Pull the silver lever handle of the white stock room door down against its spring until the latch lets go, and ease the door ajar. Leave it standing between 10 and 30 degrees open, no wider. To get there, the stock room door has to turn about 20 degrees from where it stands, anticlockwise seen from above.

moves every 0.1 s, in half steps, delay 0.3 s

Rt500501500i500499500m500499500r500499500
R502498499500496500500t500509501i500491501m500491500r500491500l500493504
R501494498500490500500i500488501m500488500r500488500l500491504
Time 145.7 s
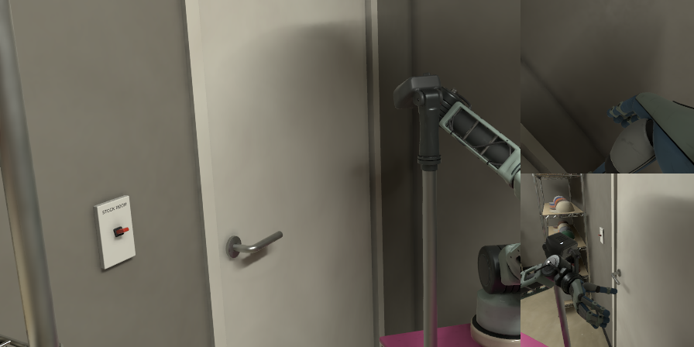C513 R607562707458516590590492543080t513490603i518589604m503590605r489590602l476588586e651612577

R501488498499482498500t500507501i500494501m500490500r500490500l500492504
R501480496499474496500t500505500i500496500l500498501
R500474492496468495500t500505501i500498500m500501500l500499501
R498468488496464495500t500513501i500493500m500499500
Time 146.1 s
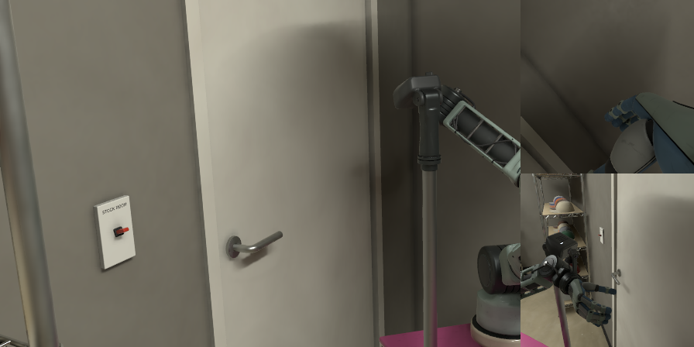C513 R607561706452516586586492550067t513498604i518578606m503578605r490579602l476580590e657611578

R490460482495464491500t500503500i500499500
R480452475492466488500t500508500i500497500m500496500e598456562
R471444465491470484500t500494499i500503500m500499500e578448570
R461438455490476480500e548446569
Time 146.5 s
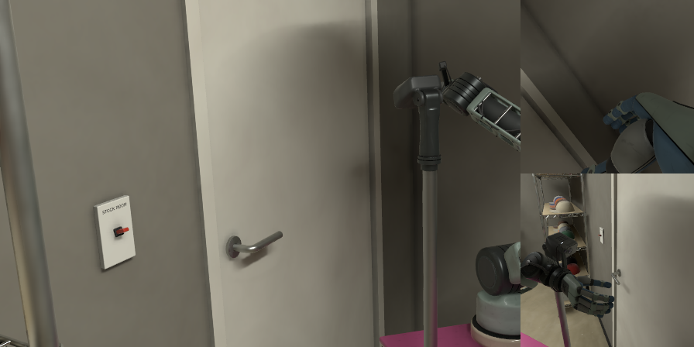C513 R606554703432521570570490570055t513508605i518574606m503577605r490577602l476578591e679605586

R451438448489482476500m500501500e517442564
R444440446490486474500t500498500
R441442443490490474500
R438448439492492473500
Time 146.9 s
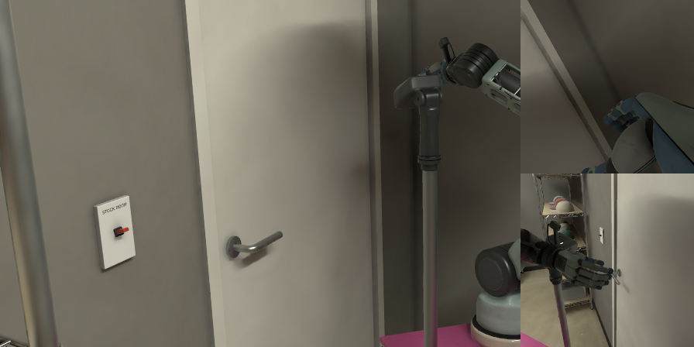C513 R597542693425537555554487583061t513503605i518576606m503576605r490577602l476578591e690593601

R433456439493494471500
R431464437493496471500e433454541
R428472436495496470500e426458539
R426480435499496469500e419468531
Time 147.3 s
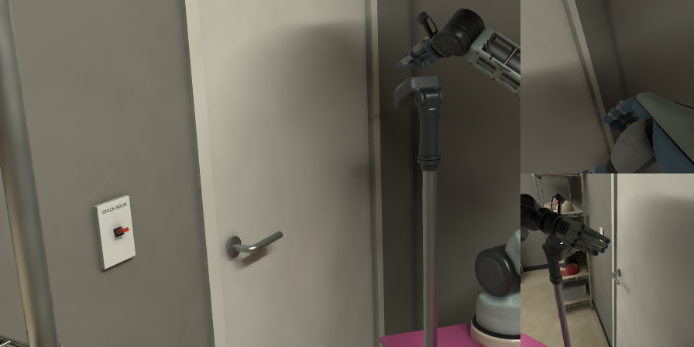C513 R584531680432556547545482587061t513502605i518576606m503576605r490577602l476578591e679581611

R426492435501496470500e418478521
R426504437504494472500
R424516437506492471500
R426528441506490473500
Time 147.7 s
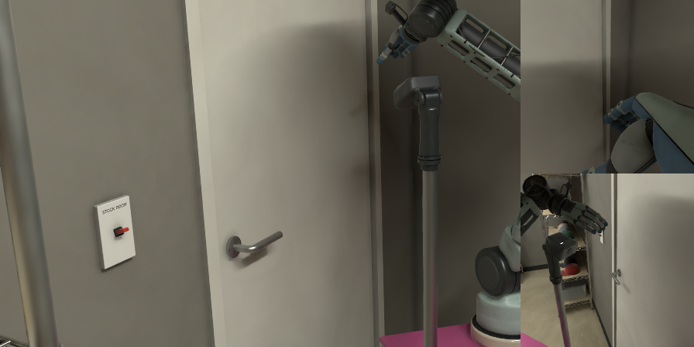C513 R569528665446571545538473589061t513502605i518576606m503576605r490577602l476578591e662574617

R428542440509488476500
R433552445513486479500
R437560450513484481500e486516475
R442566455514482483500
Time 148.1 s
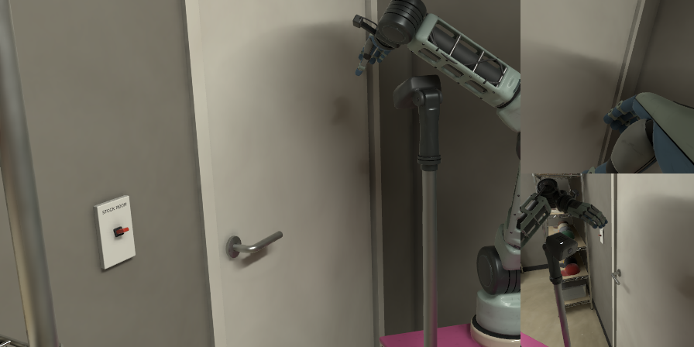C513 R553534652459579546525461589061t513502605i518576606m503576605r490577602l476578591e648575615

R445572456516478485500
R448574459517478487500
R452578465515476489500e522516475
R457582467514476492500e527514479
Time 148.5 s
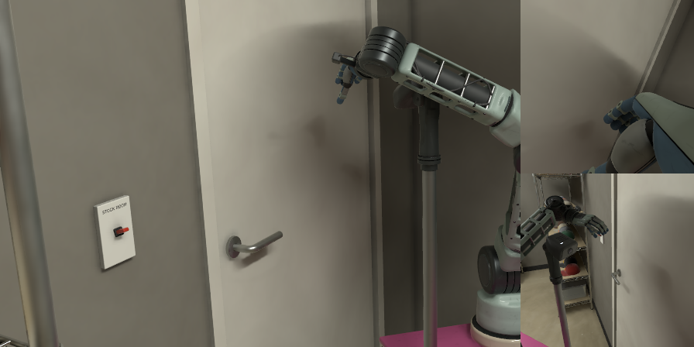C513 R539549642463579550507449586061t513502605i518576606m503576605r490577602l476578591e647579609

R462582470515474493500e527514479
R460582472515474493500e527516479
R463582476515474493500e523516480
R465582475515472495500e521516481
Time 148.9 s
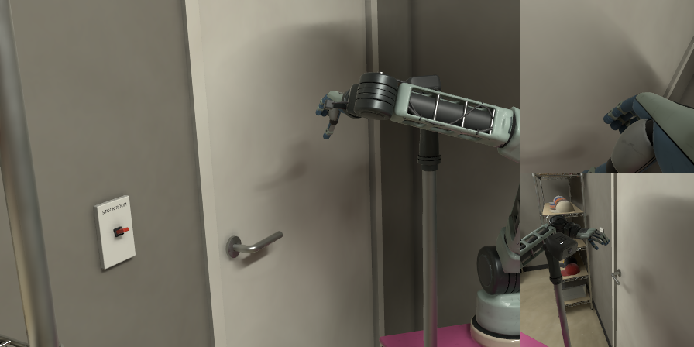C513 R529567635459575552487439578061t513502605i518576606m503576605r490577602l476578591e652583603

R466584477515472495500e519518480
R466586477515472493500e514520477
R466584479515472493500e511522476
R469586480515472493500e507526475
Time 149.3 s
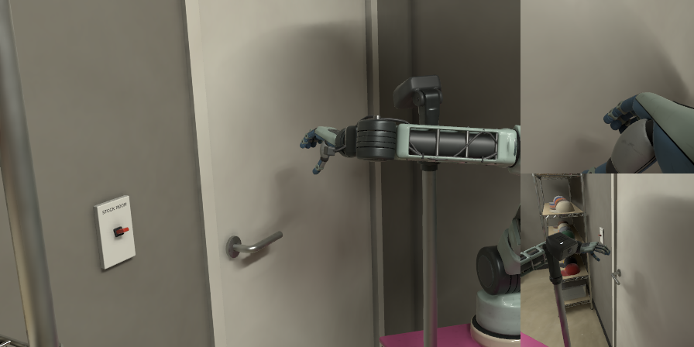C513 R521586629452571552469431566061t513502605i518576606m503576605r490577602l476578591e656587599

R471580482513472496500e505526474
R474566485511476497500e501526475
R481550487509482495500e497524478
R487536491505488496500e497518482
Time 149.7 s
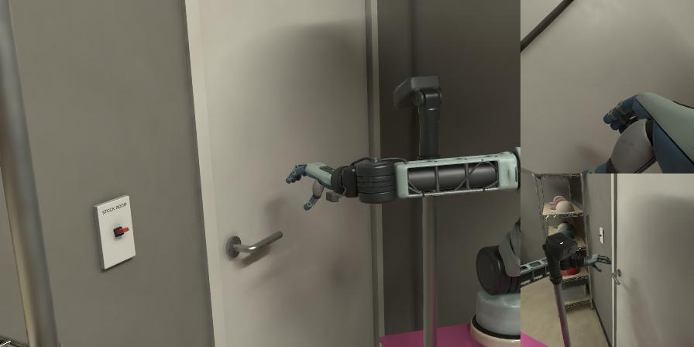C513 R513604625444568548454426550061t513502605i518576606m503576605r490577602l476578591e658592593

R494520495502494499500e497510490
hold
hold
R500498500
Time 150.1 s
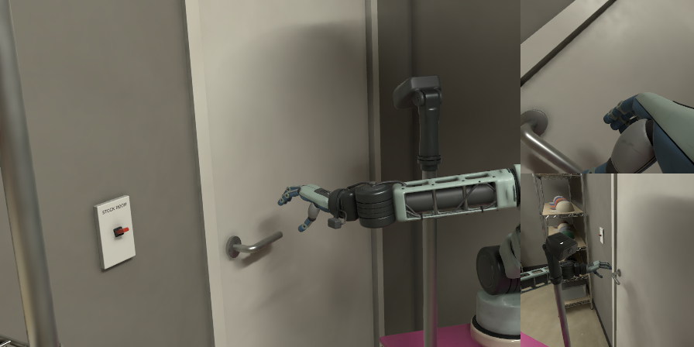C513 R510613623441567546448425541061t513502605i518576606m503576605r490577602l476578591e657597589

hold
R498502501t500504500i500497500m500495500r500495500l501492501
R490512507502498499500
R478524517i500497500m500495500r500496500l500493501
R466540525t500503500i500497500m500495500r500495500l500495500
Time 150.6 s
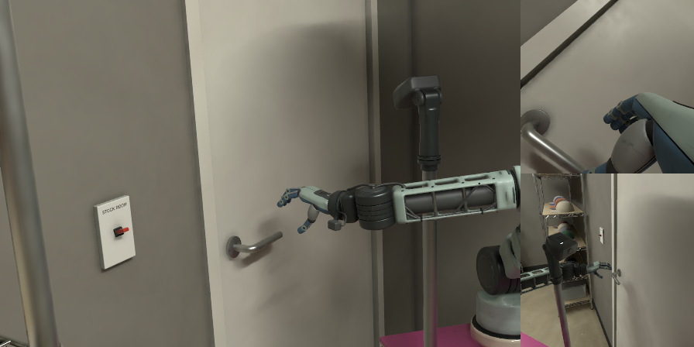C513 R510613623441567546448425541059t513503605i518576606m503575605r490576602l477576591e657597589

R455550530500498500500t500503500i500497500m500495500r500495500l500495500
R453550531499496498500t500503500i500497500m500495500r500495500l500496500
R457548532t500504500i500496500m500495500r500495500l500495500
R464540528498498499500t500504500m500495500r500495500l500495500
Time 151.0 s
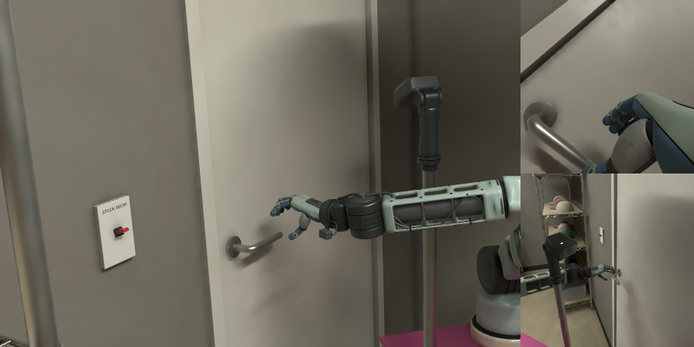C513 R503622628441566546447425540050t513508605i518572606m503568605r490569602l477567592e649603584

R471534521497496497500t500504500i500496500m500495500r500495500l500496500
R478524517496496495500t500504500i500495500m500495500r500495500l500495500
R483520512496498495500t500505500i500495500m500495500r500495500l500495500
R486518508496498495500t500505500i500494500m500495500r500495500l500495500
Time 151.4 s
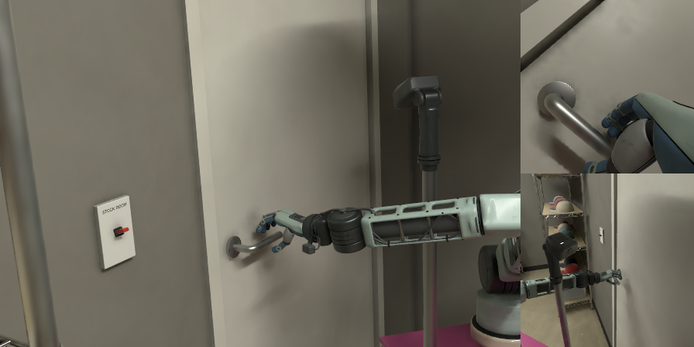C513 R494631634441568543445427540040t513512605i518567606m503562605r490563602l477561592e639608581

R488516508496496495500t500505500i500494500m500495500r500494500l500495500
R490516509494496495500t500505500i500493500m500495500r500494500l500495500
R492516507494498495500t500506500i500493500m500495500r500494500l500495500
R491514505496500495500t500506500i500493500m500495500r500494500l500495500
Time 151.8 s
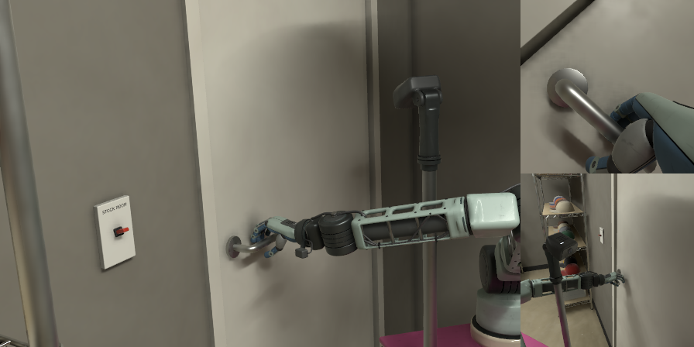C513 R490636636443572540441430541028t513518605i518560606m504555605r490556602l477555592e634606583

R491514505493500498500t500506500i500493500m500495500r500494500l500495500
R490520501485500507500t500506499i500493499m500495500r500494500l500494500
R489524497479500513500t500506500i500493500m500496501r500494500
R489526493474498518500t500505500i500494500m500497501
